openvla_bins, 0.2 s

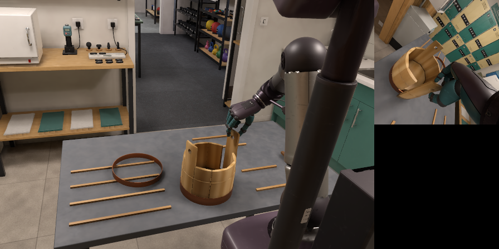R 172 32 1083, -26 79 56, -91 0 -42, 19, tips 15 22 124, 15 68 126, 6 44 74, -10 41 66, -21 39 59. Base. Camera 729, 7 -88 -47

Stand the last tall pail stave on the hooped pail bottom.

128 126 127 150 113 116 45 128 128 128 128 130 128 128 128 128 128 128 128 128 128 128 128 128 128
